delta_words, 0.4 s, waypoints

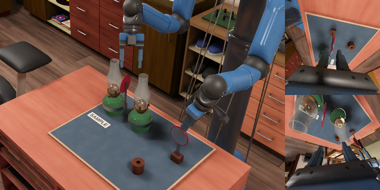R 4 813 1291, 2 87 -50, 100 0 4, 60. L 218 897 1046, -23 94 25, -68 3 -73, 27. Base. Camera 1897, 4 60 80, 100 -6 0

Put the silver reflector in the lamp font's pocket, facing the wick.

R left 93 down 31 near 8 tipaway 0 L left 1 tipaway 0 B500500500
